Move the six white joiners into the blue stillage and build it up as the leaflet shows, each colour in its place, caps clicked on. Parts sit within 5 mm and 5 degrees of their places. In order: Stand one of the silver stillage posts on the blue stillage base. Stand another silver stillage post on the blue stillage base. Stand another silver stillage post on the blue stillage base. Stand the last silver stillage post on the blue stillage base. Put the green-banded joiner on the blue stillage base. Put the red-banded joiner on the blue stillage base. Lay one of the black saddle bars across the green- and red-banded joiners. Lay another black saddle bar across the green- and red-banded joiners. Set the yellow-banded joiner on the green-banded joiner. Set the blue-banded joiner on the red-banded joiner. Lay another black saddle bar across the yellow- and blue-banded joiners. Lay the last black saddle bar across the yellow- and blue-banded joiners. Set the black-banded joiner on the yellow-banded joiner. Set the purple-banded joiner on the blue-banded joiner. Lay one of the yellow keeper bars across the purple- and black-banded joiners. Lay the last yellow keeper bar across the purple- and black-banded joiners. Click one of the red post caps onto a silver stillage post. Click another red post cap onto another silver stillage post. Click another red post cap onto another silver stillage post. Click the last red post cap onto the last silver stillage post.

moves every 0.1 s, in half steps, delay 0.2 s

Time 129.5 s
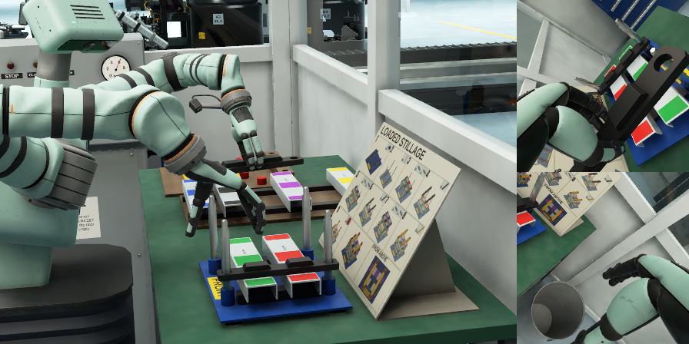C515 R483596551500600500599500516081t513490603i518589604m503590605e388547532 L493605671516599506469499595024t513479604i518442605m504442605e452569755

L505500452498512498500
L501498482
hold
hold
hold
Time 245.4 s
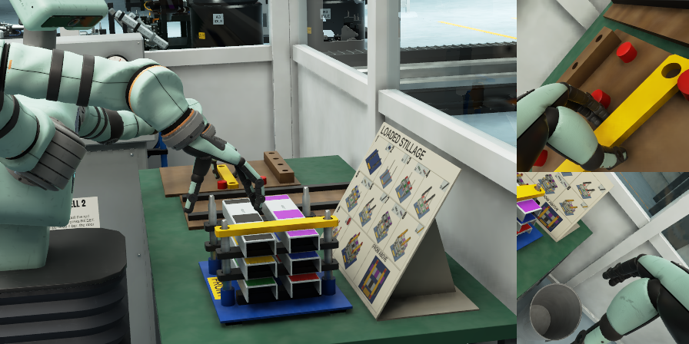C515 R483587551499600500599501516081t513490603i518589604m503590605e389531534 L472653834500600500402500480036t513485604i517436605m503436605e400603779

Lt500496500i500505500m500505500
Lt500499500i500506500m500505500
Lt500497499i500503499m500501499
Lt501490498i500505498m500502499
L498496500t501482496i500508497m500503498
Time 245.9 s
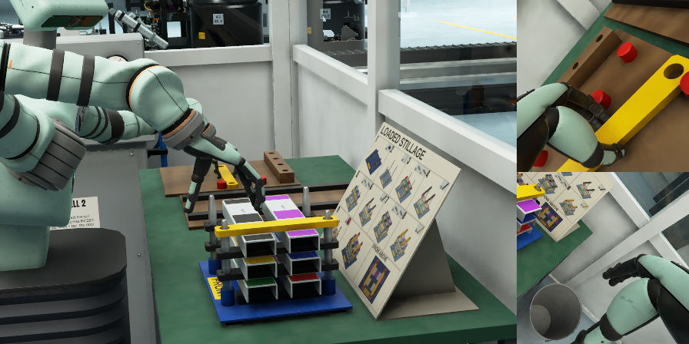C515 R483587551499600500599501516081t513490603i518589604m503590605e389531534 L472653834500600500402500480027t513483604i517443606m503443606e400603779

L498490500i500510497m500505498
L498468498t501483496i500511497m500506498
L498446494
L502438470500508500500
L506440442500514500500
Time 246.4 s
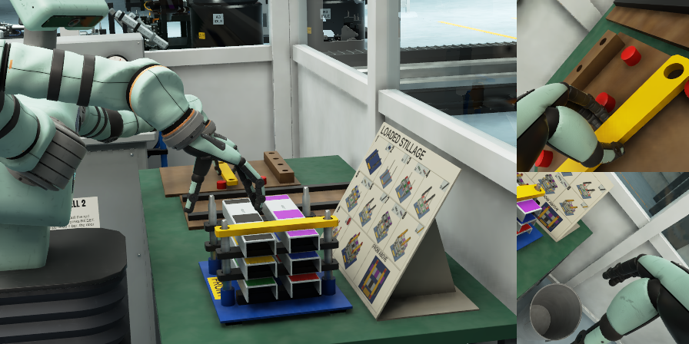C515 R483587551499600500599501516081t513490603i518589604m503590605e389531534 L472649834500600500402500480025t513480604i518443605m503442605e399602779

L508450418500520500500
L509458404498526500500
L511462399498528500500
L511464399498526500500
L511464399498526500500
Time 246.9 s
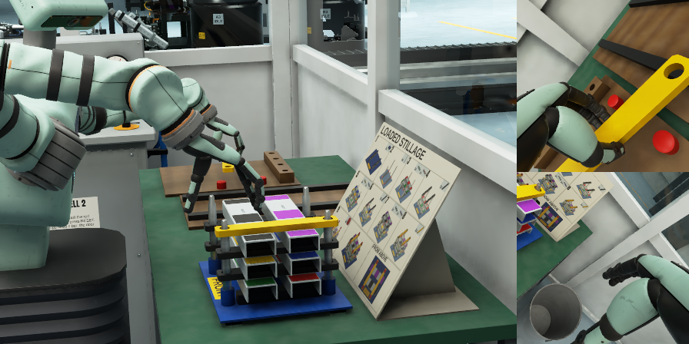C515 R483587551499600500599501516081t513490603i518589604m503590605e389531534 L475634813500600501400500500025t513480604i518443605m503442605e387596782

L511464399498526500500
L512464397498528500500
L510464396498528500500
L511464399498526500500
L511462399498526500500
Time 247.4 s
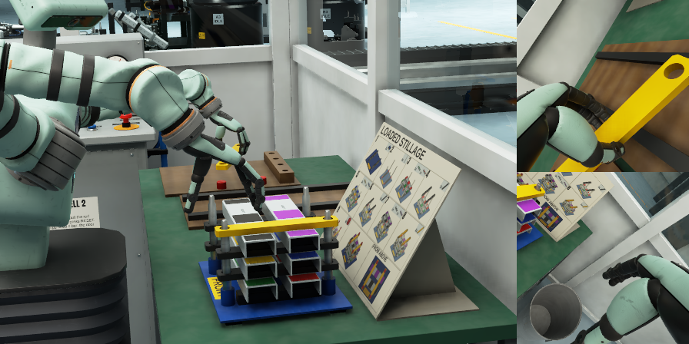C515 R483587551499600500599501516081t513490603i518589604m503590605e389531534 L478626788500600501402500522025t513480604i518443605m503442605e385593783

L511462399498528500500
L511462399498528500500e534494500
L511464399498526500500e546498497
L511464399498526500500e550498496
L511462401498526500500
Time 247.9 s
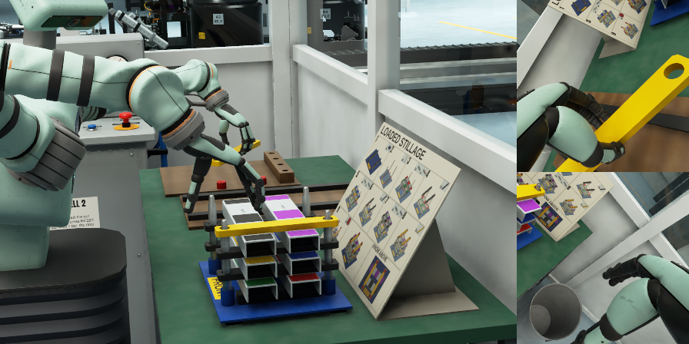C515 R483587551499600500599501516081t513490603i518589604m503590605e389531534 L482616757500600501412499548025t513480604i518443605m503442605e393589783

L511462399498526500500
L513462399498528500500
L513464399498528500500
L512466397498526498500
L512470395498526498500t502483495i499511497e583510468
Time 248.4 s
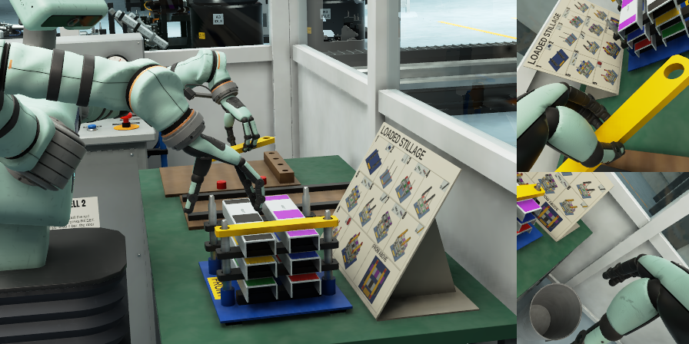C515 R483587551499600500599501516081t513490603i518589604m503590605e389531534 L486607729499600501427499568025t513480604i518443605m503442605e411587780

L512474395498526500500e587512460
L512478395498526500500
L512480397498528500500
L512484397498528498500
L512490395498526498500
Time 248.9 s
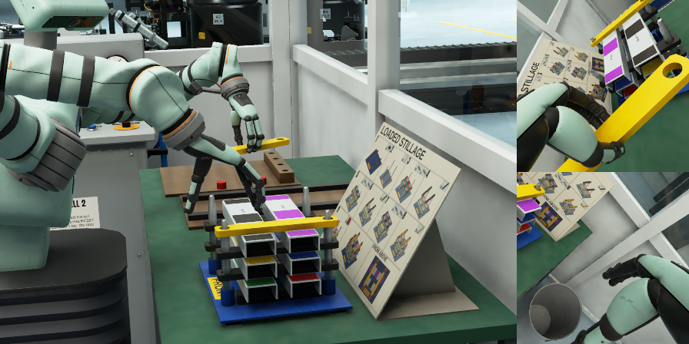C515 R483587551499600500599501516081t513490603i518589604m503590605e389531534 L490602701499600501446499584025t513480604i517442605m503442605e434588769

L512492395498526500500e574508425
L514494395498526500500
L514498395498526498500
L511500401498524498500
L508504412498522498500
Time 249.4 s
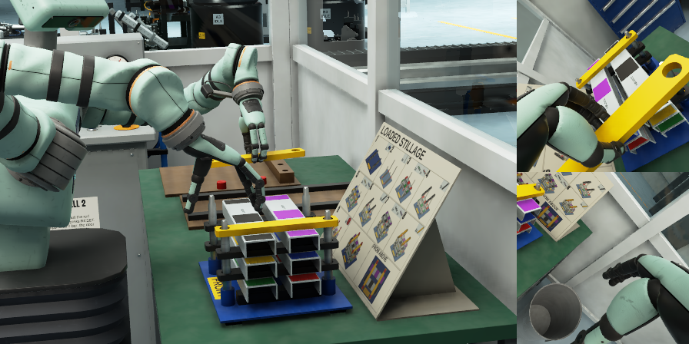C515 R483588551499600500599501516081t513490603i518589604m503590605e389531534 L494601674499600500466499594025t513480604i517442605m503442605e450588753

L505520438498516498500
L502534466498508498500
L499524488
hold
L498498502
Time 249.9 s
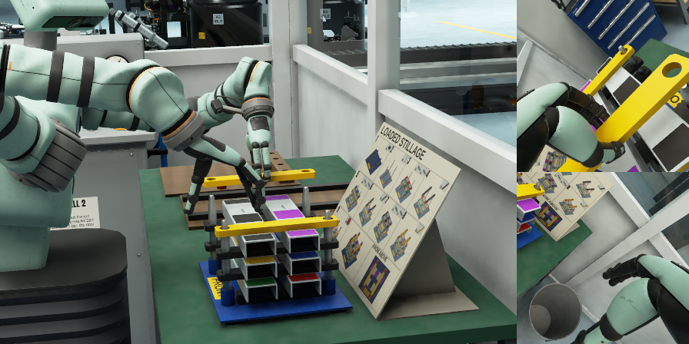C515 R483588551499600501599501516081t513490603i518589604m503590605e389531534 L496607657500600500481500598025t513480604i517442605m503442605e459592737

hold
hold
hold
L498496504
L498496506
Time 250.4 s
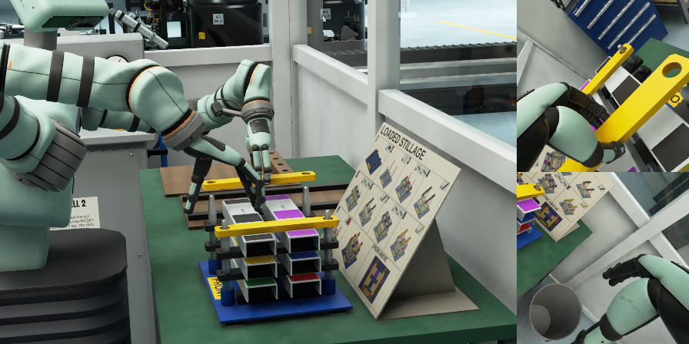C515 R483588551499600501599501516081t513490603i518589604m503590605e389531534 L496607656500600500481500598025t513480604i517442605m503442605e459592737

hold
hold
hold
L496508500502502500500e499512492
L496518500502504500500
L496520502
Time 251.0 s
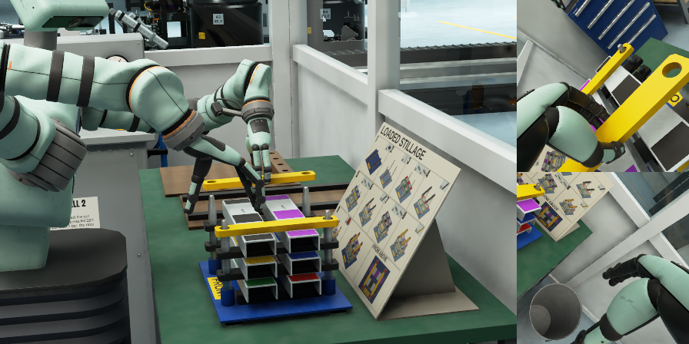C515 R483588551499600501599501516081t513490603i518589604m503590605e389531534 L496607657500600500480500598025t513480604i517442605m503442605e459592737

L496520502500502500500
L496518502
L498520502
L498522502
L498522502
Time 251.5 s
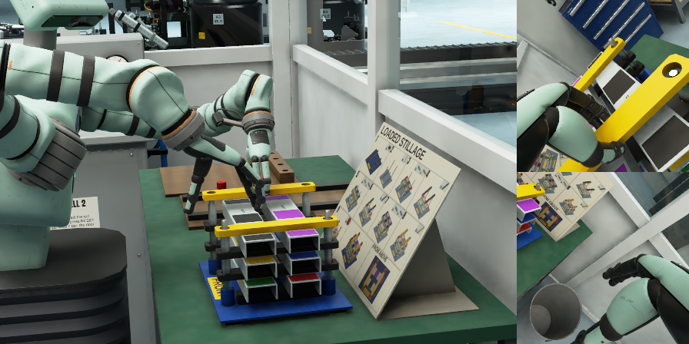C515 R483588551499600501599501516081t513490603i518589604m503590605e389531534 L495613657500600501483499598025t513480604i517442605m503442605e457597736

L498514502t500483495
hold
hold
Lt500491498i500506499m500503499
L498496502t501500500i500501500m500501500
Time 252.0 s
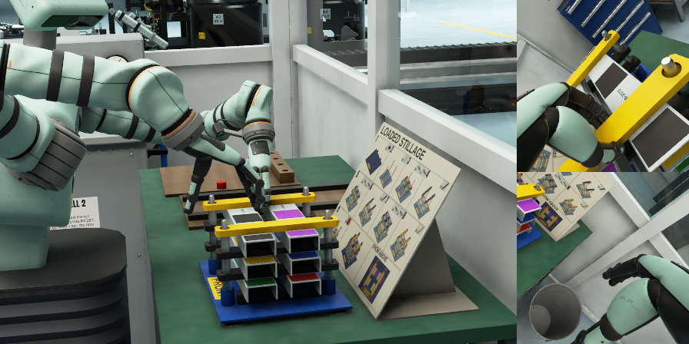C515 R483588551499600501599501516081t513490603i518589604m503590605e389531534 L495618657500600501483499598025t513480604i517442605m503442605e456600736

Lt500501500i500499500m500499500
Lt500501500i500498500m500498500
Lt500501500i500498500m500497500
L498492504t500502500i500497500m500497500
L495468510500498500500t500503500m500497500
L492446523500494500500t500502500i500498500
L488450557500484500500
L483464589500476500500i500499500e467484574
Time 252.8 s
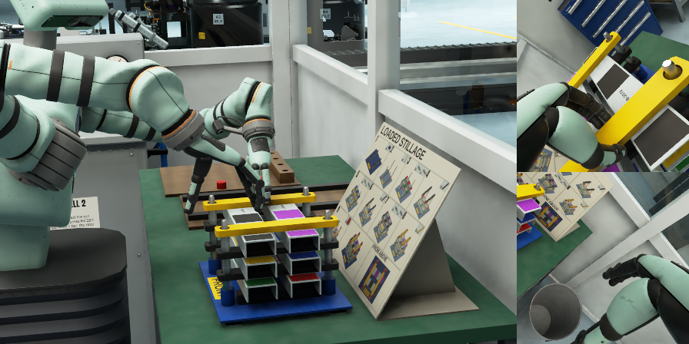C515 R483588551499600501599501516081t513490603i518589604m503590605e389531534 L495615658500600501482499598032t513483604i517438605m503438605e457598737

L480472603500472500500e452490581
L480476605500470500500
L480480605500470502500
L480486605500470502500
L480492607500470500500
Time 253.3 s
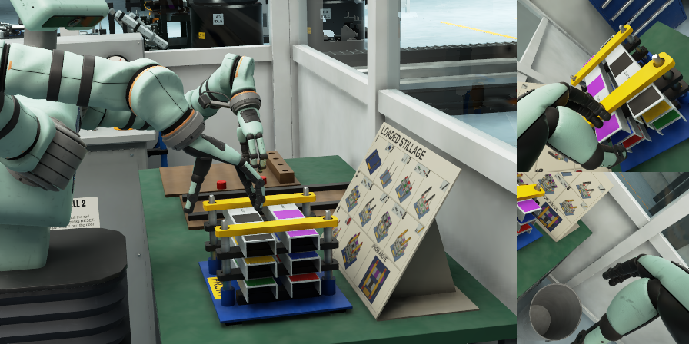C515 R483587551499600501599500516081t513490603i518589604m503590605e389531534 L492605680500600501461500592035t513484604i517437605m503437605e447592756

L480500607500470500500e419494560
L480508607500470502500e416498552
L480516607502470502500e412496546
L480524605502470500500
L481530601500470500500
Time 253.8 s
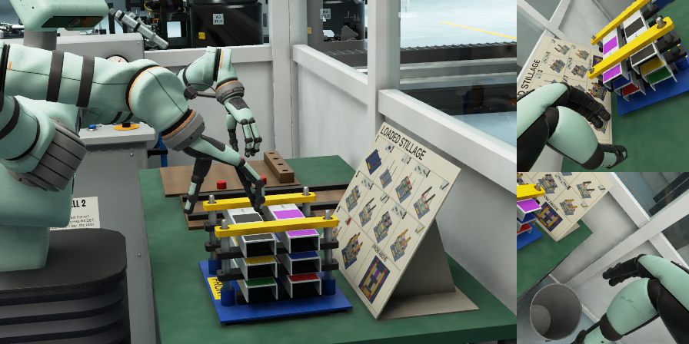C515 R483588551499600501599501516081t513490603i518589604m503590605e389531534 L487605709500600499436500577035t513484604i517437605m503437605e424589775

L481534599502470500500
L481536599502470502500e423496516
L483536599502470502500e429500511
L483536599502470500500e433500507
L481536599502470500500e440504504
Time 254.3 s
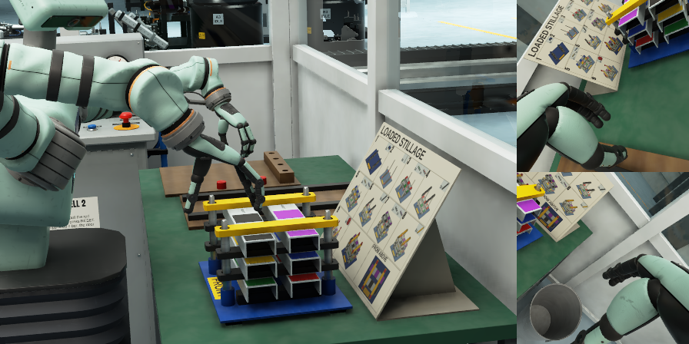C515 R483587551499600501599501516081t513490603i518589604m503590605e389531534 L482613737500600499417500556035t513484604i517437605m503437605e400587783

L481536599502470500500
L483536599502470500500
L483536599502470500500
L481536599502470500500
L481536599502470500500
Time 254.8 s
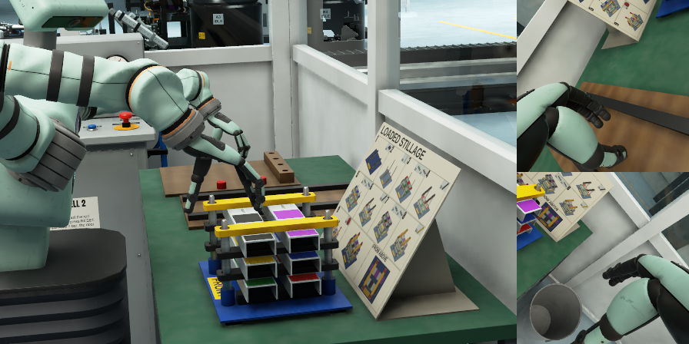C515 R483587551499600501599501516081t513490603i518589604m503590605e389531534 L477624764500600500405500530035t513484604i517437605m503437605e384589783

L483536597502470500500e482526493
L483536597502470500500
L481534593502472500500
L484532585502474500500
L486528575502476500500
